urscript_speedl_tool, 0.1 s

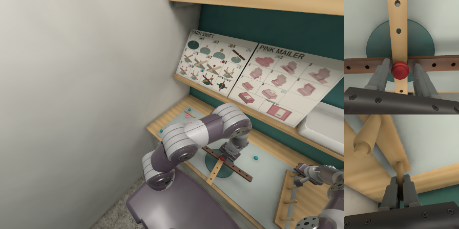R 738 733 188, 35 90 27, -60 -1 80, 13. L 321 721 270, 0 100 0, 60 0 -80, 48. Base. Camera 813, 0 75 66, 100 0 0

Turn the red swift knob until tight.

speedl(in_tool([-0.002, 0.001, -0.006, 0.00, 0.00, 0.00]), a=5) # right
rq_move(255) # right
speedl(in_tool([0.001, -0.001, -0.007, 0.00, 0.00, 0.00]), a=5) # left
rq_move(124) # left
set_base([0.000, 0.000, 0.00])
